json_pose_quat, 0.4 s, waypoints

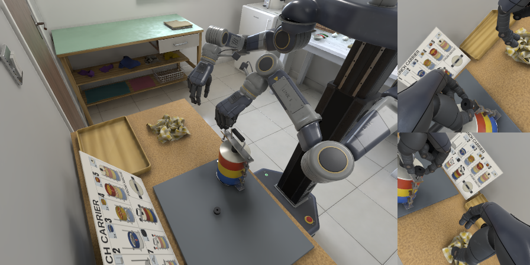R 417 -289 227, 0 0 -100, 90 44 0, 44, tips 16 17 125, 24 76 126, 6 77 126, -10 40 66, -22 39 59. L 423 -110 222, 0 2 -100, -98 20 0, 10, tips 16 -27 124, 16 -60 125, 7 -45 63, -10 -43 56, -22 -42 51. Base. Camera 782 318 707, -37 -62 -69, -87 49 2
{"right": {"position": [0.417, -0.289, 0.227], "rotation": [0.001, 0.529, 0.849, -0.001], "gripper": 0.044, "thumb": [0.016, 0.017, 0.125], "index": [0.024, 0.076, 0.126], "middle": [0.006, 0.077, 0.126], "ring": [-0.010, 0.040, 0.066], "little": [-0.022, 0.039, 0.059]}, "left": {"position": [0.423, -0.110, 0.222], "rotation": [0.007, -0.631, 0.775, 0.008], "gripper": 0.010, "thumb": [0.016, -0.027, 0.124], "index": [0.016, -0.060, 0.125], "middle": [0.007, -0.045, 0.063], "ring": [-0.010, -0.043, 0.056], "little": [-0.022, -0.042, 0.051]}, "base": [0.000, 0.000, 0.000]}

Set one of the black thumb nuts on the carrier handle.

{"right": {"thumb": [0.015, 0.017, 0.125], "index": [0.024, 0.075, 0.125], "little": [-0.021, 0.039, 0.059]}, "left": {"position": [0.424, -0.109, 0.212], "rotation": [0.007, -0.632, 0.775, 0.008], "gripper": 0.000, "thumb": [0.017, -0.039, 0.121], "index": [0.018, -0.048, 0.121], "ring": [-0.010, -0.044, 0.055]}}
